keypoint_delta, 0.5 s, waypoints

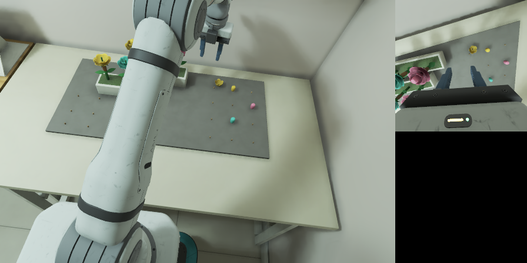R 91 570 685, -1 100 0, 96 1 -27, 45. Base. Camera 738, 7 84 54, 100 -8 0

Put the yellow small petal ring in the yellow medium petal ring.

R552592509502500503500499497 B500500500
